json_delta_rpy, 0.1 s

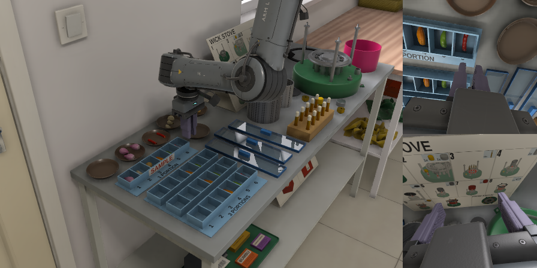R 350 -278 256, 48 -7 -87, 8 -99 12, 94. L 318 247 71, 0 0 -100, -3 -100 0, 15. Base. Camera -356 1075 739, 51 -67 -53, -80 -60 0

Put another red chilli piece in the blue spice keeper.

{"left": {"position": {"x": 26.7, "y": -2.2, "z": -0.2}, "rotation": {"roll": -0.2, "pitch": 0.0, "yaw": -0.3}}}
